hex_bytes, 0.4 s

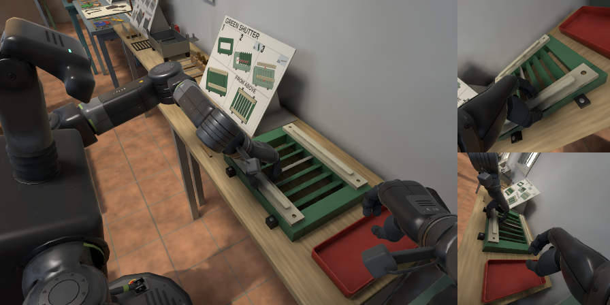R 228 413 281, 0 94 34, 1 -34 94, 15, tips 15 32 124, 23 62 125, 6 62 125, -10 40 66, -21 39 59. L 60 538 492, 0 100 0, -87 0 -49, 32, tips 16 -25 124, 24 -71 126, 6 -71 125, -10 -40 62, -21 -39 56. Base. Camera 592, -3 66 75, 100 5 0

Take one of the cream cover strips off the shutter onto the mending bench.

7FB7FF803800800800D778008008008008008008008008008008008008008008008018237928027F87FCD358017FA7F380380E7F380480E7F78027FC7DA7FA7FC7E3800800800
